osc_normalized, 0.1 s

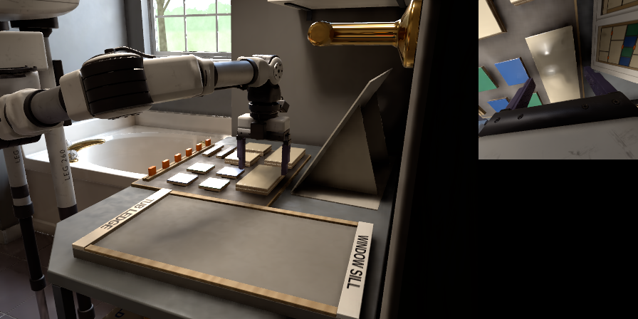R 623 377 54, 0 0 -100, 98 22 0, 96. Base. Camera 1070 -339 339, -56 77 -30, 81 58 0

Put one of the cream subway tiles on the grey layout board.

[0.000, 0.002, -0.019, 0.000, 0.000, 0.000, -0.45, 0.000, 0.000, 0.000]
